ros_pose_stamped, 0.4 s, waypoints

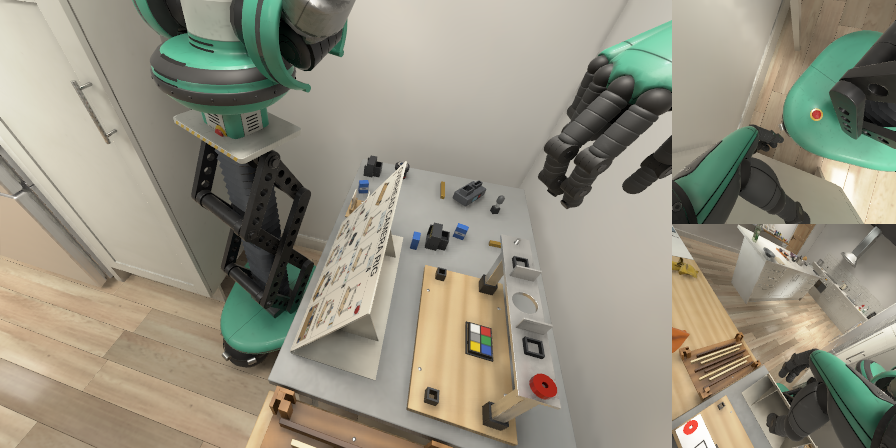R -113 -696 1327, 0 -1 -100, -76 65 -1, 53, tips 15 13 124, 24 80 125, 7 81 125, -10 41 66, -22 39 59. L 70 271 516, -64 5 -76, -74 23 64, 96, tips 15 12 123, 21 -106 124, 4 -106 125, -13 -107 122, -28 -104 102. Base. Camera -420 -652 1484, 54 44 -72, 65 -76 3
right_pose: {position: {x: -0.1127, y: -0.6957, z: 1.3273}, orientation: {x: 0.418, y: -0.909, z: 0.006, w: 0.001}}
right_gripper: {position: 0.0527}
right_thumb: {thumb_x: 0.0147, thumb_y: 0.0131, thumb_z: 0.1242}
right_index: {index_x: 0.0238, index_y: 0.0804, index_z: 0.1249}
right_middle: {middle_x: 0.0069, middle_y: 0.0811, middle_z: 0.1253}
right_ring: {ring_x: -0.0102, ring_y: 0.0405, ring_z: 0.0656}
right_little: {little_x: -0.0216, little_y: 0.0391, little_z: 0.0592}
left_pose: {position: {x: 0.0704, y: 0.2708, z: 0.5158}, orientation: {x: 0.576, y: -0.741, z: -0.233, w: 0.254}}
left_gripper: {position: 0.0960}
left_thumb: {thumb_x: 0.0151, thumb_y: 0.0121, thumb_z: 0.1231}
left_index: {index_x: 0.0211, index_y: -0.1057, index_z: 0.1242}
left_middle: {middle_x: 0.0040, middle_y: -0.1062, middle_z: 0.1253}
left_ring: {ring_x: -0.0125, ring_y: -0.1069, ring_z: 0.1216}
left_little: {little_x: -0.0282, little_y: -0.1044, little_z: 0.1022}
base: {forward: 0.0000, left: 0.0000, turn_left: 0.000}

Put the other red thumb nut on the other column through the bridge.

right_pose: {position: {x: -0.0401, y: -0.7069, z: 1.3222}, orientation: {x: 0.595, y: -0.803, z: 0.004, w: -0.001}}
right_gripper: {position: 0.0525}
right_thumb: {thumb_x: 0.0145, thumb_y: 0.0135, thumb_z: 0.1240}
right_index: {index_x: 0.0237, index_y: 0.0799, index_z: 0.1249}
right_middle: {middle_x: 0.0068, middle_y: 0.0812, middle_z: 0.1252}
right_ring: {ring_x: -0.0103, ring_y: 0.0402, ring_z: 0.0652}
right_little: {little_x: -0.0213, little_y: 0.0392, little_z: 0.0588}
left_pose: {position: {x: 0.0700, y: 0.2706, z: 0.5160}, orientation: {x: 0.577, y: -0.741, z: -0.233, w: 0.253}}
left_thumb: {thumb_x: 0.0150, thumb_y: 0.0120, thumb_z: 0.1231}
left_index: {index_x: 0.0211, index_y: -0.1056, index_z: 0.1242}
left_middle: {middle_x: 0.0039, middle_y: -0.1062, middle_z: 0.1253}
base: {forward: -0.0002, left: -0.0001, turn_left: 0.000}
